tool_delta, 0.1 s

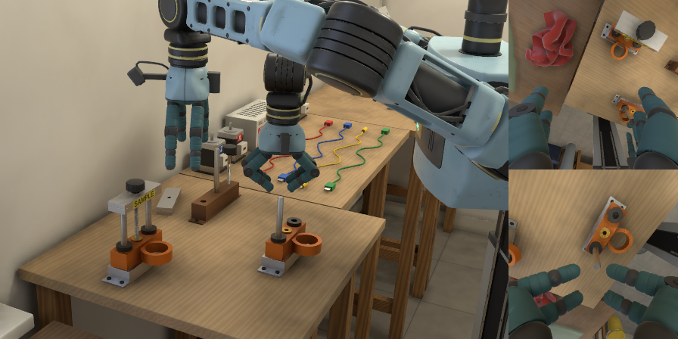R 63 468 1113, 0 100 -2, 100 0 7, 27, tips 19 -21 109, 19 22 109, -19 20 108, -19 -20 108. L -92 346 991, 0 100 0, 3 0 100, 112, tips 19 66 131, 19 -66 131, -19 -66 131, -19 66 131. Base. Camera 1477, 1 36 93, 100 -4 0

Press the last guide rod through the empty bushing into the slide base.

R556477484499500500501t500500499i500500500m500501500r500499500 L500500500500500500500 B500500500
